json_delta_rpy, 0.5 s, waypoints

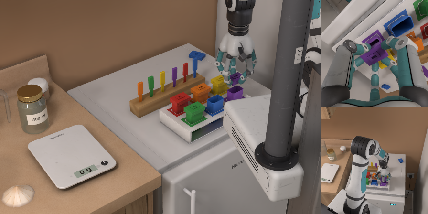R 477 46 132, -3 0 -100, 92 38 -2, 32, tips 0 -26 147, 33 -11 145, 13 19 145, -12 19 146, -30 -10 145. Base. Camera -811 638 1001, 79 -22 -57, -27 -96 -1

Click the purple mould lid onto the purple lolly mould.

{"arm": {"position": {"x": 3.7, "y": -3.0, "z": -29.8}, "rotation": {"roll": 1.1, "pitch": 8.6, "yaw": 0.7}, "grip": 0.11, "thumb": {"thumb_x": 0.0, "thumb_y": 29.0, "thumb_z": -18.0}, "index": {"index_x": -36.0, "index_y": 9.0, "index_z": -21.0}, "middle": {"middle_x": 1.4, "middle_y": -27.8, "middle_z": -13.9}, "ring": {"ring_x": 1.0, "ring_y": -31.0, "ring_z": -17.0}, "little": {"little_x": 34.9, "little_y": 9.1, "little_z": -21.0}}, "base": {"forward": -0.1, "left": 0.0, "turn_left": 0.0}}
